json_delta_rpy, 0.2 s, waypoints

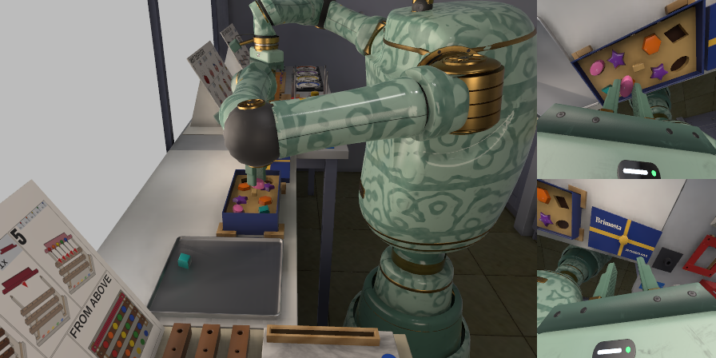R 380 -281 1072, 0 0 -100, 50 -87 0, 36. L 393 18 958, 0 0 -100, -60 -80 0, 21. Base. Camera 332 873 1367, 4 -90 -43, -100 -3 -1

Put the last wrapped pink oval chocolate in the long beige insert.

{"right": {"position": {"x": 0.0, "y": 0.2, "z": 0.2}}, "left": {"position": {"x": -6.9, "y": -35.4, "z": -0.5}, "rotation": {"roll": 0.0, "pitch": 0.0, "yaw": -9.5}, "grip": 0.18}, "base": {"forward": -0.1, "left": 0.0, "turn_left": 0.0}}
